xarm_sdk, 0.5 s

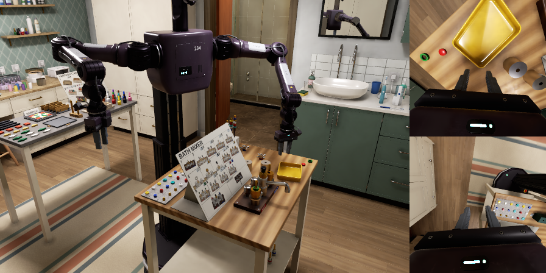R 204 -468 311, 0 0 -100, -64 77 0, 36. L 378 409 86, -1 0 -100, -28 -96 1, 38. Base. Camera 1337 -781 814, -75 53 -40, 58 81 -1
right.set_servo_cartesian([204.1, -468.3, 310.7, -179.9, 0.0, -140.4])
right.set_gripper_position(275)
left.set_servo_cartesian([378.0, 409.2, 85.8, 179.6, 0.3, -16.0])
left.set_gripper_position(295)
base.move(0.0, 0.0, 0.0)

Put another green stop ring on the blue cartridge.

right.set_servo_cartesian([204.3, -468.1, 310.5, -179.9, 0.0, -140.4])
left.set_servo_cartesian([419.0, 532.6, 63.3, 179.7, 0.1, -15.0])
base.move(-0.1, 0.0, 0.0)
